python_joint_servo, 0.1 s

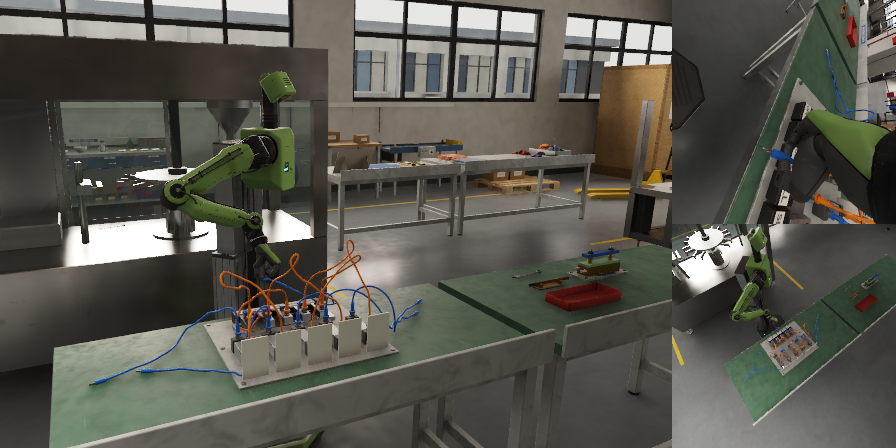R joints -57 57 140 -60 14, 201 -333 953, -6 -52 -85, 83 44 -33, 0, tips 17 37 105, 19 56 107, 6 45 63, -10 43 56. Torso joints 857. Base. Camera 1146 -1911 1629, -38 89 -24, 92 39 1
arm.servo_j([-0.995, 0.993, 2.437, -1.041, 0.247])
arm.gripper.move(0.000)
arm.move_thumb(0.017, 0.037, 0.105)
arm.move_index(0.019, 0.056, 0.107)
arm.move_middle(0.006, 0.045, 0.063)
arm.move_ring(-0.010, 0.043, 0.056)
torso.move(0.857)
base.move(0.000, 0.000, 0.000)

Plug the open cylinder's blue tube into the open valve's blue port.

arm.servo_j([-0.922, 0.994, 2.434, -0.944, 0.203])
arm.move_thumb(0.024, 0.064, 0.087)
arm.move_index(0.026, 0.029, 0.084)
